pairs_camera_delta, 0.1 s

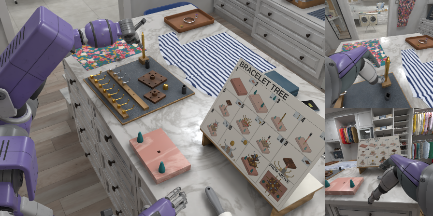R -3 267 1023, 8 0 100, 88 -47 -8, 96, tips 15 -12 123, 21 106 124, 4 106 125, -13 107 122. L -117 -313 1744, 43 48 77, 55 53 -64, 19, tips 15 -23 124, 15 -71 126, 6 -43 74, -10 -40 66. Base. Camera 1904, 0 -77 -64

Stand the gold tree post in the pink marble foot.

R: position x=+0 y=+0 z=+0 thumb thumb_x=+0 thumb_y=+0 thumb_z=+0 index index_x=+0 index_y=+0 index_z=+0 middle middle_x=+0 middle_y=+0 middle_z=+0 ring ring_x=+0 ring_y=+0 ring_z=+0 | L: position x=+12 y=+6 z=+12 rotation rx=+0.3 ry=+0.5 rz=+0.4 grip=-6 thumb thumb_x=+0 thumb_y=-4 thumb_z=+0 index index_x=+1 index_y=+5 index_z=-1 middle middle_x=+0 middle_y=+0 middle_z=+0 ring ring_x=+0 ring_y=+0 ring_z=-1 | base forward=+0 left=+0 turn_left=+0.0
